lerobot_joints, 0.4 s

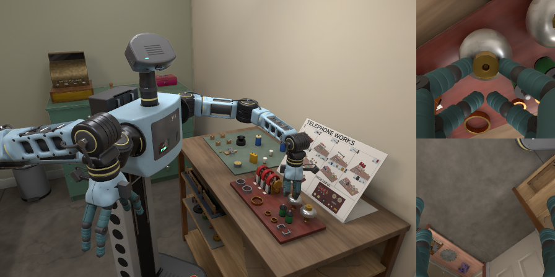R joints 61 125 -39 121 119 -103 -83, 250 -460 311, -1 1 -100, 0 100 1, 112, tips 19 -66 131, 19 66 131, -19 66 131, -19 -66 131. L joints 85 25 -93 69 -92 84 -33, 570 139 86, 0 0 -100, 24 -97 0, 19, tips 18 18 131, 19 -18 131, -19 -9 128, -19 9 128. Torso joints 693. Base. Camera 624 -822 735, -35 84 -41, 92 38 -1
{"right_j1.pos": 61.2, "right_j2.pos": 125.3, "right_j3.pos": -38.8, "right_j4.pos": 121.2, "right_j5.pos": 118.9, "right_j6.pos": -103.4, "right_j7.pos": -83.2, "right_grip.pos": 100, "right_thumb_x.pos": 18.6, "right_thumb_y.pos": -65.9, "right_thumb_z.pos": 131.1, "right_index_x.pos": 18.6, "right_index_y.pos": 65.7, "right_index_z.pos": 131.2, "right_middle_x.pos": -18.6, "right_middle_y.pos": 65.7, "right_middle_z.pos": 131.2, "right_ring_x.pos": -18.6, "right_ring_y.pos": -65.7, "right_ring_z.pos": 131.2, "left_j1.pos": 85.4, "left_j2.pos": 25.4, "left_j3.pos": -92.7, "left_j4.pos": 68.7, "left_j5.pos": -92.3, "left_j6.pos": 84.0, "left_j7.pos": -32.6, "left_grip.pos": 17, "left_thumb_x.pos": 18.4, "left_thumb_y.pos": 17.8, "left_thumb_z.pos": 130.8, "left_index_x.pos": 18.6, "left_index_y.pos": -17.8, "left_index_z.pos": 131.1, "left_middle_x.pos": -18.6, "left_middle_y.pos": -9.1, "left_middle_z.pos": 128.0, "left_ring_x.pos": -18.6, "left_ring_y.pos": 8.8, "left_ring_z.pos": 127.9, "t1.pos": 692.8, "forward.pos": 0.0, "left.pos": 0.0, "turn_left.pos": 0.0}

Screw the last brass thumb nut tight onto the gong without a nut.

{"right_j1.pos": 61.2, "right_j2.pos": 125.3, "right_j3.pos": -38.7, "right_j4.pos": 121.2, "right_j5.pos": 119.0, "right_j6.pos": -103.4, "right_j7.pos": -83.2, "right_grip.pos": 100, "right_thumb_x.pos": 18.6, "right_thumb_y.pos": -65.8, "right_thumb_z.pos": 131.2, "right_index_x.pos": 18.6, "right_index_y.pos": 65.7, "right_index_z.pos": 131.2, "right_middle_x.pos": -18.6, "right_middle_y.pos": 65.7, "right_middle_z.pos": 131.2, "right_ring_x.pos": -18.6, "right_ring_y.pos": -65.7, "right_ring_z.pos": 131.2, "left_j1.pos": 86.1, "left_j2.pos": 26.9, "left_j3.pos": -93.6, "left_j4.pos": 67.8, "left_j5.pos": -91.2, "left_j6.pos": 83.8, "left_j7.pos": -94.7, "left_grip.pos": 4, "left_thumb_x.pos": 18.4, "left_thumb_y.pos": 10.8, "left_thumb_z.pos": 128.8, "left_index_x.pos": 18.6, "left_index_y.pos": -6.8, "left_index_z.pos": 127.3, "left_middle_x.pos": -18.6, "left_middle_y.pos": -8.7, "left_middle_z.pos": 127.9, "left_ring_x.pos": -18.6, "left_ring_y.pos": 8.4, "left_ring_z.pos": 127.7, "t1.pos": 692.1, "forward.pos": 0.0, "left.pos": 0.0, "turn_left.pos": 0.0}
